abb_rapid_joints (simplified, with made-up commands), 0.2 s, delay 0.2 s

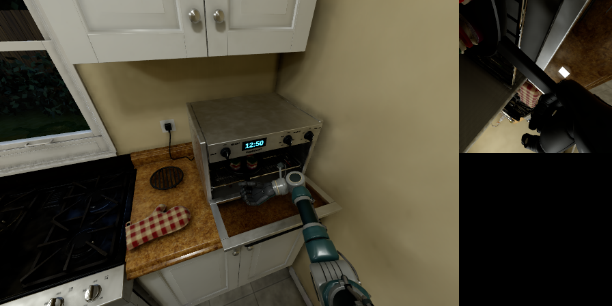R joints 24 24 5 68 91 -92 88, 575 -175 1083, 13 94 32, 17 29 -94, 2, tips 14 19 124, 20 35 107, 6 38 105, -10 35 102, -22 42 98. Torso joints 881. Base. Head -14 37. Camera 135 -26 1616, 77 -19 -61, -25 -97 0
MoveAbsJ [24.3,23.9,5.0,68.2,91.1,-92.2,88.2], v10, fine, tool0;
g_MoveTo 2.2;
Set_thumb [14.4,19.4,124.3];
Set_index [19.9,35.3,107.0];
Set_middle [5.5,37.8,105.2];
Set_ring [-9.8,35.4,102.1];
Set_little [-22.2,41.8,97.9];
Set_torso [880.9];
Set_base [0.0,0.0,0.0];
Set_head [-14.2,37.3];

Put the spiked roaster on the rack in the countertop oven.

MoveAbsJ [39.5,23.0,0.9,45.5,88.3,-92.8,78.9], v500, fine, tool0;
Set_thumb [14.6,18.5,124.3];
Set_index [18.9,35.3,108.0];
Set_ring [-9.8,35.2,102.0];
Set_little [-22.8,40.7,97.5];
Set_base [0.1,-0.1,0.0];
